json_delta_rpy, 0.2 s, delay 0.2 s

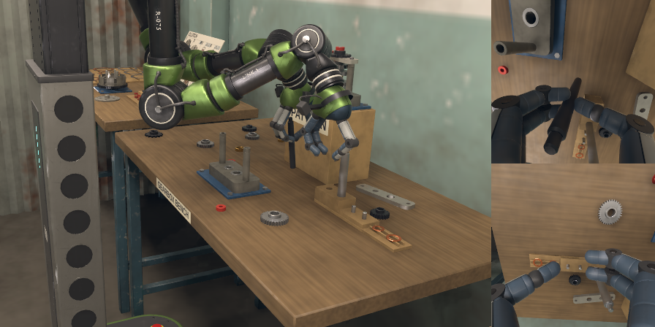R 344 -473 174, 0 0 -100, -18 98 0, 29, tips 0 -24 129, 12 22 130, -12 22 130. L 396 -250 141, -7 -1 -100, 100 3 -7, 3, tips 0 9 128, 12 -12 130, -12 -11 130. Base. Camera -309 -1370 529, 43 84 -32, 89 -45 3

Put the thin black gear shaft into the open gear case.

{"right": {"position": {"x": 28.0, "y": 20.5, "z": -0.5}, "thumb": {"thumb_x": 0.0, "thumb_y": -1.8, "thumb_z": 0.6}, "index": {"index_x": 0.0, "index_y": 1.8, "index_z": 0.3}, "middle": {"middle_x": 0.0, "middle_y": 1.8, "middle_z": 0.3}}, "left": {"position": {"x": -25.6, "y": 39.7, "z": -2.4}, "rotation": {"roll": -0.5, "pitch": 1.5, "yaw": 5.1}, "grip": 0.00}}
